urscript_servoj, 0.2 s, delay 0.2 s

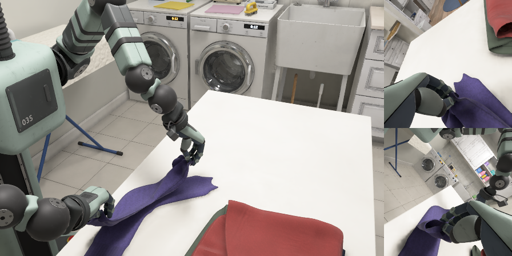R joints 123 58 40 112 13 -42 -113, 410 -149 80, -3 33 -94, -8 94 33, 0, tips 13 44 100, 22 46 105, 3 51 105, -10 45 102. L joints 139 -9 26 101 38 -23 51, 515 111 83, -13 -14 -98, -67 -71 19, 0, tips 12 -41 101, 18 -51 105, 3 -49 105, -10 -44 102. Torso joints 647. Base. Camera 825 -594 640, -34 79 -51, 92 39 -1
servoj([2.1465, 1.0089, 0.6901, 1.9514, 0.2348, -0.7410, -1.9669]) # right
rq_move(255) # right
set_thumb([0.013, 0.044, 0.100]) # right
set_index([0.022, 0.046, 0.105]) # right
set_middle([0.003, 0.051, 0.105]) # right
set_ring([-0.010, 0.045, 0.102]) # right
servoj([2.4222, -0.1553, 0.4530, 1.7567, 0.6701, -0.4032, 0.8893]) # left
rq_move(255) # left
set_thumb([0.012, -0.041, 0.101]) # left
set_index([0.018, -0.051, 0.105]) # left
set_middle([0.003, -0.049, 0.105]) # left
set_ring([-0.010, -0.044, 0.102]) # left
set_torso([0.647])
set_base([0.000, 0.000, 0.0000])

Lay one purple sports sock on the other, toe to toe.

servoj([2.0175, 0.9932, 0.6922, 1.8387, 0.1283, -0.8148, -2.0141]) # right
set_thumb([0.017, 0.062, 0.089]) # right
set_index([0.016, 0.030, 0.097]) # right
set_middle([0.004, 0.041, 0.101]) # right
servoj([2.3252, -0.1473, 0.4169, 1.6572, 0.6294, -0.4105, 0.8371]) # left
rq_move(254) # left
set_thumb([0.017, -0.062, 0.089]) # left
set_index([0.017, -0.031, 0.096]) # left
set_middle([0.004, -0.039, 0.100]) # left
set_ring([-0.010, -0.045, 0.102]) # left
set_base([0.000, 0.000, 0.0001])
